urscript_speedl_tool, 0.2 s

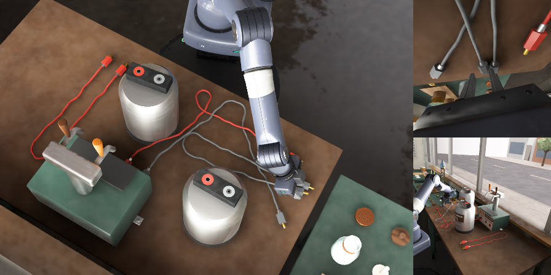R 318 1552 538, 45 88 -13, 28 0 96, 31. Camera 1590, 3 91 41, 100 -3 0

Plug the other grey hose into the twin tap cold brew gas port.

speedl(in_tool([0.011, 0.004, 0.021, 0.00, 0.00, 0.00]), a=5)
rq_move(183)
